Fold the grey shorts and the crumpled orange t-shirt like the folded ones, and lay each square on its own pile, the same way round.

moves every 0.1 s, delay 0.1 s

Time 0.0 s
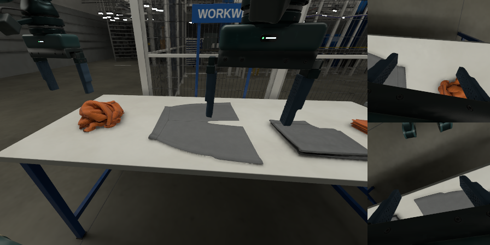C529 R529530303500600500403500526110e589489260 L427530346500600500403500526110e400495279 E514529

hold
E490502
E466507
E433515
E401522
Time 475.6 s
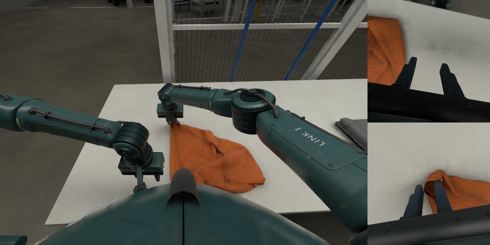C548 R490635368500597522600500499026e542557307 L475619294500600500400500501045e402546299 E500548

R500498500500500500505
R500495499499501500500
R501490498498502500503
R501481496497503501500
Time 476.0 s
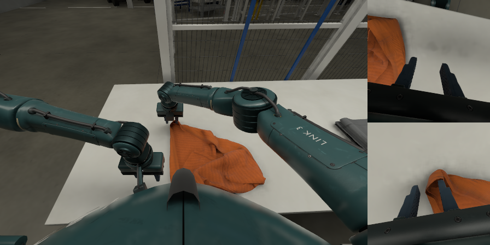C548 R490633367500598521600500498038e542556308 L475619294500600500400500501045e402546299 E500548

R501472495496504501500
R502470494495506501500
R503475492495507501500
R506482490496509501500
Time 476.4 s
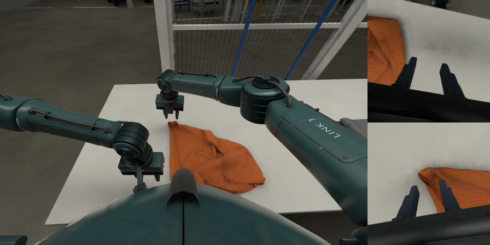C548 R490622365500599515600501491038e546551309 L475619294500600500400500501045e402546299 E500548

R511487488497512501503
R516490486497513501500e523489504
R520490484497513501500e528487503
R526491481497513501500
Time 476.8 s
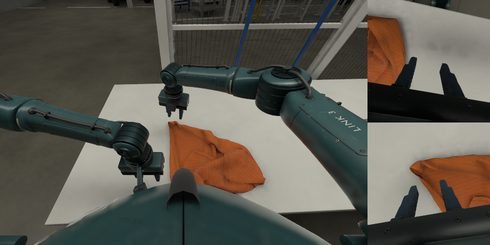C548 R495617360501599511597502475041e554546311 L475619294500600500400500501045e402546299 E500548

R530492479497513501500
R533493478497514501500
R535493476496514501500
R537494475496514501500
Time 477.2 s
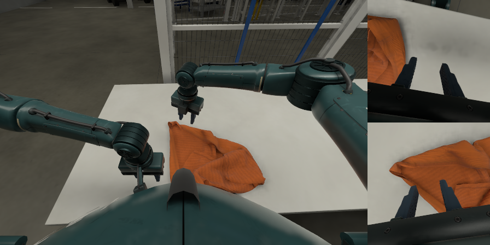C548 R509613350501600507588502453041e571543311 L475619294500600500400500501045e402546299 E500548

R537496475497515501500e540492490
R536497475497515501500
R534498475496514501500
R532499476497513500500
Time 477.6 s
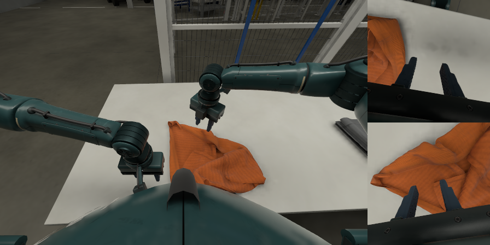C548 R525610338500600502576501435041e589539306 L475618294500600500400500501045e402545299 E500548

R530501477498513500500
R529502477499513500500
R529502476500512500500
R530503476500511500500
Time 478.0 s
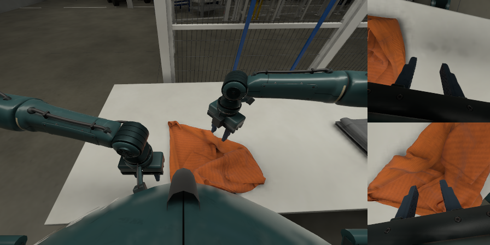C548 R539610328500600501561500421041e604539298 L475618294500600500400500501045e402545299 E500548

R530504476499511500500e527498477
R528504476499511500500
R527504477500511500500
R526506478500511500500
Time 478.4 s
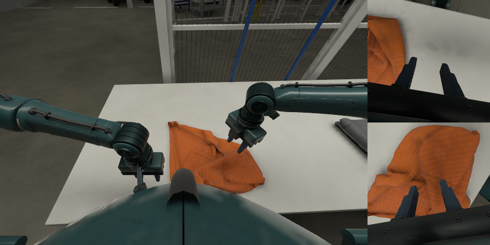C548 R550612318500600500548501412041e616539287 L475619294500600500400500501045e402546299 E500548

R524506480499510500500 L500500500
R522506481499509499500
R520506482500509499500
R517506484500509500500
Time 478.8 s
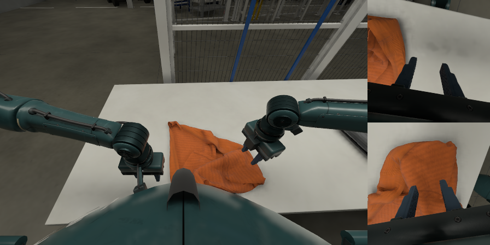C548 R560615309500600500534500406041e625541275 L475619294500600500400500501045e402546299 E500548

R515506486500509500500
R513507488500508500500
R512507489499508500500
R510507490499507500500
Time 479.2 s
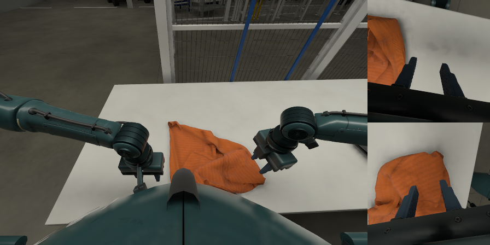C548 R568618301500600500519500402041e630542266 L475619294500600500400500501045e402546299 E500548

R508509492500506500500
R506513493500504500500
R505517494500503500500
R505520495500503500500
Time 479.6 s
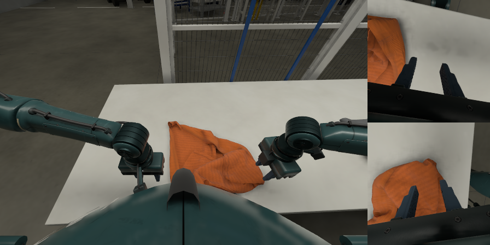C548 R571622298500600500512500401041e632543261 L475619294500600500400500501045e402546299 E500548

R504520496500503500500
R502513497
hold
hold
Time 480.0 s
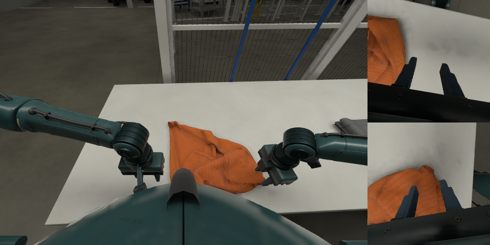C548 R573630296500600500508500400041e632545261 L475619294500600500400500501045e402546299 E500548

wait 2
R501504500
R501509500
R501513500
R501515500e497503506
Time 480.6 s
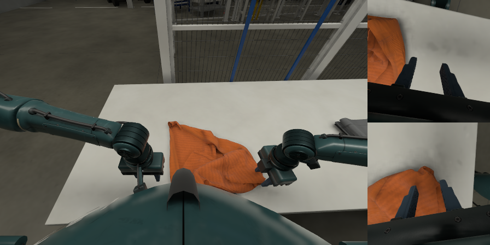C548 R573631296500600500508500400041e632546261 L475619294500600500400500501045e402546299 E500548

R501516500e496502508
R501515500e497503506
R500513500e498506503
R500511500e498505503
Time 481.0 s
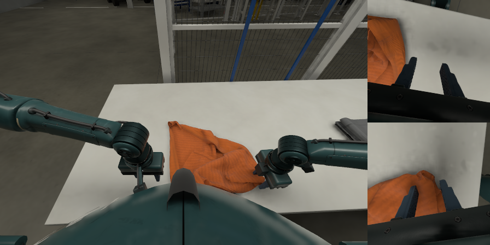C548 R573637296500600500508500400041e631547264 L475619294500600500400500501045e402546299 E500548

R500506500
R500502500
hold
hold
hold
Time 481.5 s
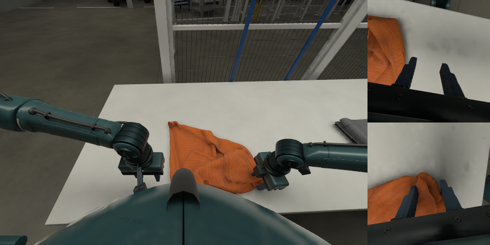C548 R573641296500600500508500400041e630549264 L475619294500600500400500501045e402546299 E500548

R500501500500500500494
hold
R500501500499500500497
R500501500499500500490
hold
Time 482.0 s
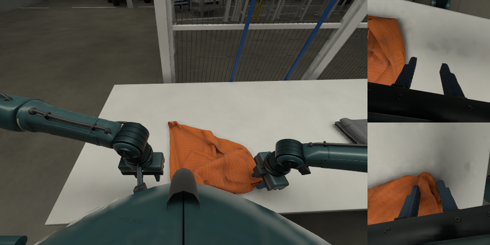C548 R573641296500600500508500400033e630549265 L475619294500600500400500501045e403546299 E500548

hold
R501501500500500500493
hold
R500501500
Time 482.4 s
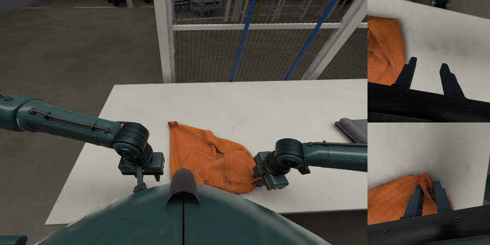C548 R573641297500600501508501400019e630549265 L475619294500600500400500501045e403546299 E500548

hold
R500501500499500500493
hold
hold
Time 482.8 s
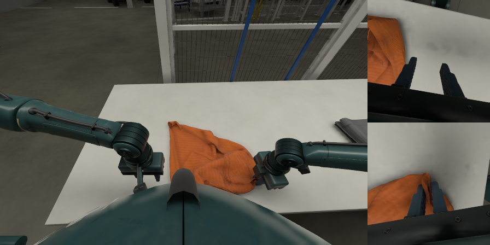C548 R573641297500600500508500400013e630549265 L475619294500600500400500501045e403546299 E500548

hold
R501501500500500500495
hold
R500501500
hold
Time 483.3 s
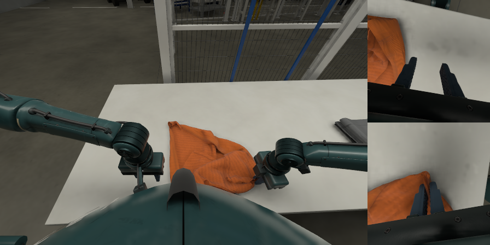C548 R573641297500600500508501400006e630549265 L475619294500600500400500501045e402546299 E500548

R500501500
hold
hold
hold
R500501500
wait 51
R501497500 L501500500500503500500
R503492500 L502499499500507500500
R504489500500500500495 L504498499500509500500
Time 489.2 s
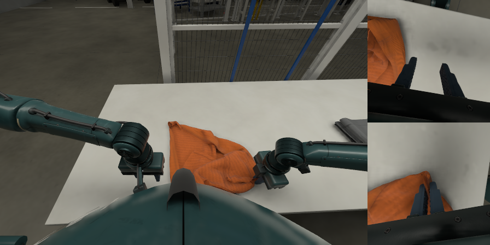C548 R573640297500600500508500400006e630548264 L475619294500600500400500502045e403546299 E500548

R505488500 L504498499500510500500
R506489500 L505498499500511500500
R508490500 L506497499500513500500
R510490500 L506497499500515500500
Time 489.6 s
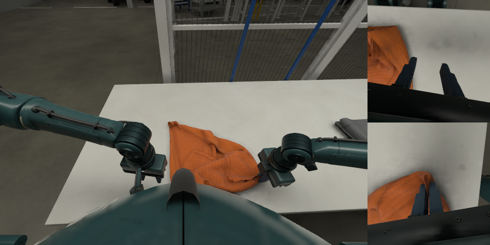C548 R576635297500600500508500400004e632546261 L477618293500600500402500518045e405545301 E500548

R511490500 L507497499500516500500e509492506
R512491501 L508496499500517500500e511494506
R514492501 L509496500500517500500e511494506
R515493501500500499500 L509497499500516500500e510495506
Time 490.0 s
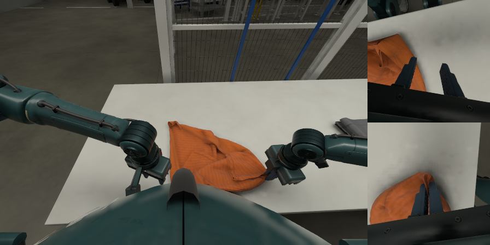C548 R580631297499600500508500400004e634544255 L480616293500600500409500541045e408542303 E500548

R515495501e503496489 L508497499500515500500e509496505
R514496501 L508496500500514500500e508498504
R514497501 L507497500500512500500
R513499501 L507498500500511500500
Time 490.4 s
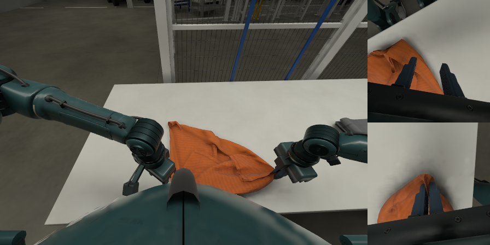C548 R587628297500600500508500400004e636542250 L484615292500600500421500561045e413541305 E500548

R512499502 L506497500500509500500
R507499501 L503498500500505500500
L501500500500502500500
R500500500
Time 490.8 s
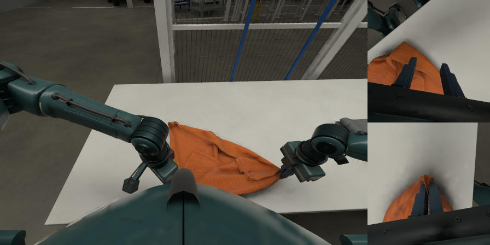C548 R591628298500600500508500400004e636542246 L486614292500600500429500571045e415540306 E500548

hold
hold
hold
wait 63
L504500499500504500500
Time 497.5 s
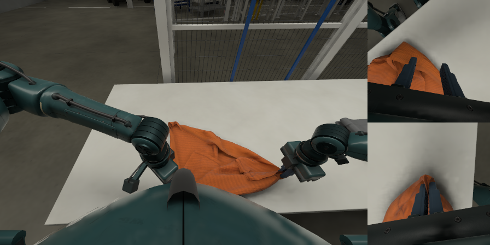C548 R591628298500600500508500400004e636542246 L486614292500600500430500571045e415540306 E500548

L508500497500508500500
L511500496500510500500
L512501496500511500500
L514501495500513500500
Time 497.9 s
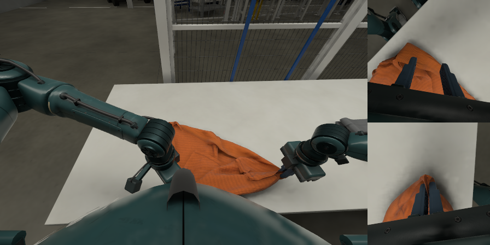C548 R591628298500600500508500400004e636542246 L490614291500600500439500579045e419540308 E500548

L515501494500514500500
L517502494500515500500
L519503493500516500503
L520503493500516500500
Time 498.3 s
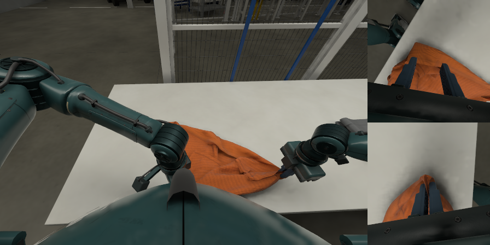C548 R591628298500600500508500400004e636542246 L497615288500600500458500591045e427541310 E500548

L520503493500515499500e522501504
L519504493500514499500e522500503
L518506493500513500500
L517506494500511500500
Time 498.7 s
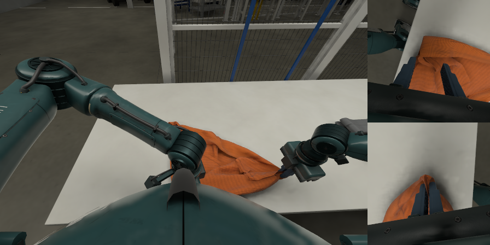C548 R591628298500600500508500400004e636542246 L506617285500600500480500598048e437542312 E500548

L516506494500510500500
L515506495500509500500
L513505496500508500500
L507503497
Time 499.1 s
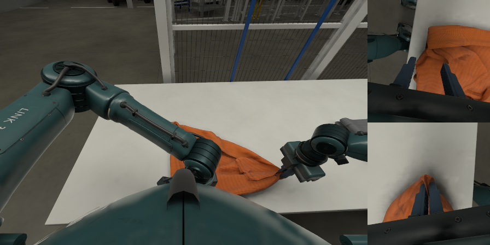C548 R591628298500600500508500400004e636542246 L512619283500600500493500600048e446544312 E500548

L502501499
hold
hold
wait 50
L503503499
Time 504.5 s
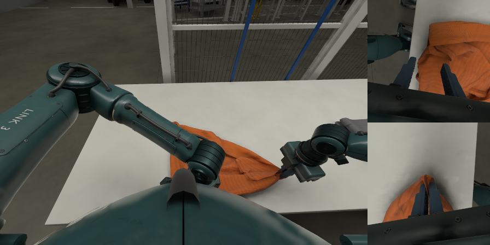C548 R591628298500600500508500400004e636542246 L514620282500600500497500600048e448545312 E500548

L507507497500500500497
L508510496
L508511497
L506513498
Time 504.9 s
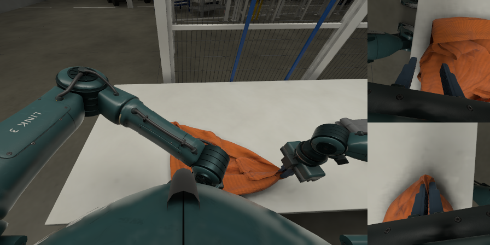C548 R591628298500600500508500400004e636542246 L516623281500600500497500600045e451547312 E500548

L504515499
L502515500
L501515500
L501513500
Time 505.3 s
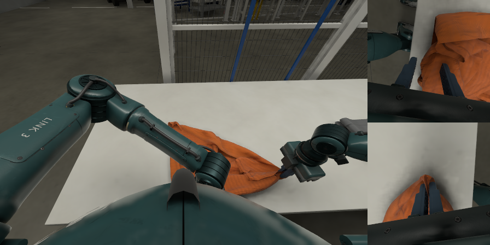C548 R591628298500600500508500400004e636542246 L518629281500600500497500600045e454551311 E500548

L500510500
L500506500
hold
hold
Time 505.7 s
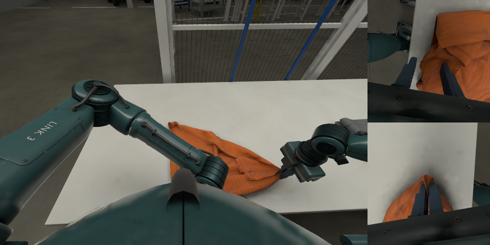C548 R591628298500600500508500400004e636542246 L518633281500600500497500600045e454553311 E500548

hold
hold
hold
L500500500500500500492
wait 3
L500501500
hold
hold
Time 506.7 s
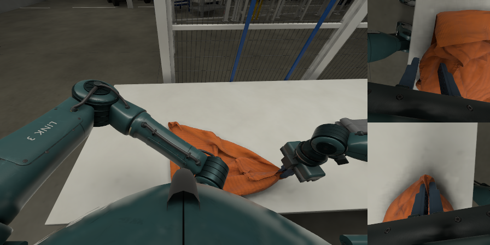C548 R591628298500600500508500400004e636542246 L518633281500600500497500600037e454553311 E500548

L500500500
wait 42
L500500500500500500490
L500500500500500500490
L500500500500500500490
hold
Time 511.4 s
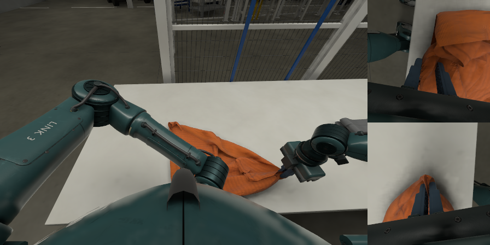C548 R591628298500600500508500400004e636542246 L518633281500600500497500600027e454553311 E500548

L500500500500500500496
hold
L500500501
hold
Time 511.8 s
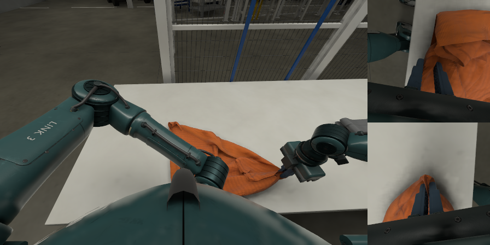C548 R591628298500600500508500400004e636542246 L518633281500600500497500600020e454553310 E500548

hold
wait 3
L500501500500500500492
hold
hold
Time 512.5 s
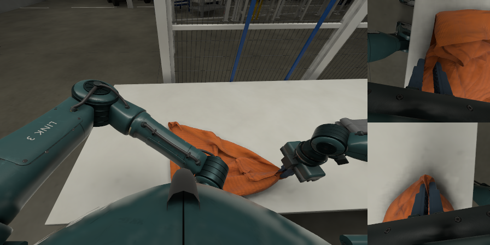C548 R591628298500600500508500400004e636542246 L518633281500600500497500600014e454553311 E500548

L500500500500500500497
hold
L500500500500500500503
hold
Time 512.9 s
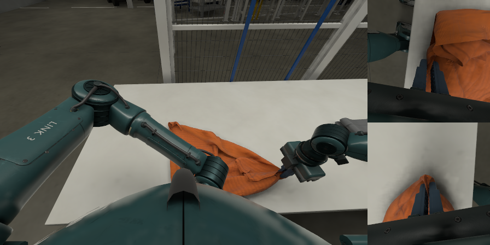C548 R591628298500600500508500400004e636542246 L518633281500600500497500600009e454554310 E500548

L500500500500500500497
hold
hold
hold
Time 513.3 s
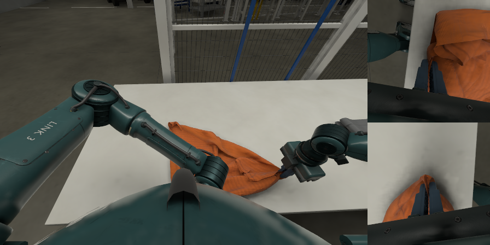C548 R591628298500600500508500400004e636542246 L518633281500600500497500600005e454553310 E500548

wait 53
R500497501 L500495501
R500493502 L501490501
R501491502 L501488501
R501490501 L501487501
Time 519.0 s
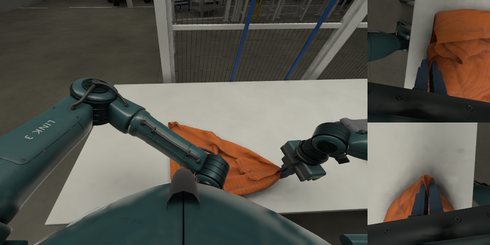C548 R591626298500600500508500400004e636542246 L518631281500600500497500600005e454552311 E500548

R501489502 L502485502e500488502
R501488503 L503483502
R501487504 L503482502
R501485504500498500500 L503481503500499500500
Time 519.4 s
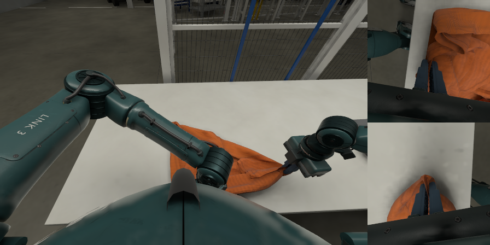C548 R592622299500600500508500400004e637541244 L519624282500600500497500600005e454548311 E500548

R502485504500497500500 L504481504500498500500
R502485504500497500500 L504481504500497500500
R502485505500498500500 L505483504
R502486505500498500500 L504484504500498500500
